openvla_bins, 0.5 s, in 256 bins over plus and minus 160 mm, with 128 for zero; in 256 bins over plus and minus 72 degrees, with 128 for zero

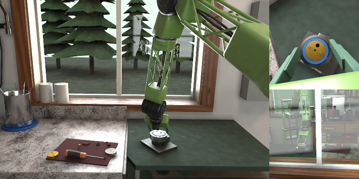R 130 216 1196, 18 58 79, 96 8 -28, 79. Base. Camera 581, 1 -97 -24

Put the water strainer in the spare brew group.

129 119 131 128 128 128 146 128 128 128
